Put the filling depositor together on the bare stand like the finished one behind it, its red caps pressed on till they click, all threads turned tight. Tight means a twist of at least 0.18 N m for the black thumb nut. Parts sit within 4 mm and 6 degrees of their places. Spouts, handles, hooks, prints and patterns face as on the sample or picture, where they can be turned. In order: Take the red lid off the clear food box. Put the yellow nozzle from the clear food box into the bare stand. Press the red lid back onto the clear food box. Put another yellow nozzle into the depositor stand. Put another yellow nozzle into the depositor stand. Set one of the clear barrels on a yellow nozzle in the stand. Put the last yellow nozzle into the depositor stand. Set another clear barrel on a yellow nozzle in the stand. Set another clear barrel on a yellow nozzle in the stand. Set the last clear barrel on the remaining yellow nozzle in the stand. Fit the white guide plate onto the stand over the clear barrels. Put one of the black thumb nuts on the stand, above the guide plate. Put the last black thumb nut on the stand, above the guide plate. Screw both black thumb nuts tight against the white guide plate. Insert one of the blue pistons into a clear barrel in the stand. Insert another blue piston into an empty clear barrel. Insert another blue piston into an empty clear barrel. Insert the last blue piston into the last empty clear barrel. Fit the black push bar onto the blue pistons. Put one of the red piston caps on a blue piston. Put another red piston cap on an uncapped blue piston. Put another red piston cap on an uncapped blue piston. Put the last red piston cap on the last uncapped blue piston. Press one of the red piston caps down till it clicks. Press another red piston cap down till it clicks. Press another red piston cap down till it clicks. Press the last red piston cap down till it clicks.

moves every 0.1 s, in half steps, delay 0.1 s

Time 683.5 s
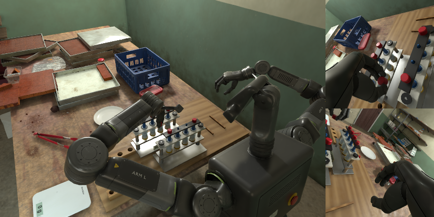C538 R580654482466594506407466517030t515524624i523569625m507569625r490540566l479539560e682635437 L501659425500600503489503401014t515468624i524439625m506439625r490457556l478458551e454606333

L589518504500484500500t501484495l501500500
L558530503499490498500t501486496m500506498
L526520499t501488496i499508497m500505498
L505504498t501489497i499507498l500500499
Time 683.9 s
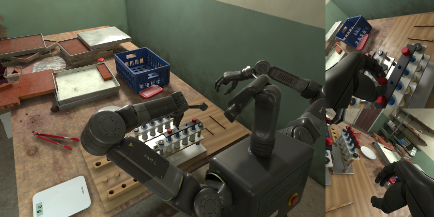C538 R581654482466594506407466517030t515524624i523569625m507569625r490540566l479539560e682634437 L520662427500600503499503400013t515468624i524439625m506440625r490457556l478458551e463596347

Lt501490497i499506498m500504498
Lt501491498m500504499
L499500498t501492498i499505498m500503499
L501506497
